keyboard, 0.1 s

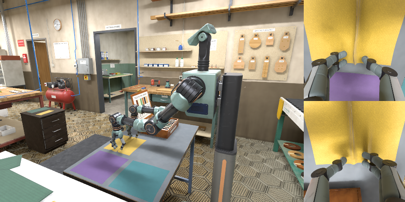R -157 629 1316, -5 100 -6, -90 -2 43, 36, tips 0 -27 146, 12 26 147, -12 26 147. L -248 630 1121, 1 100 8, 90 2 -43, 35, tips 0 27 146, 12 -26 147, -12 -26 146. Base. Camera 1458, 0 24 97, 100 0 0

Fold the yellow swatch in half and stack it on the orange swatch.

R> a1 w2 x10 thumb 0 4 -1 index 0 -4 0 middle 0 -3 0 L> a2 f1 w1 x9 thumb 0 -4 -2 index 0 3 -1 middle 0 4 -1
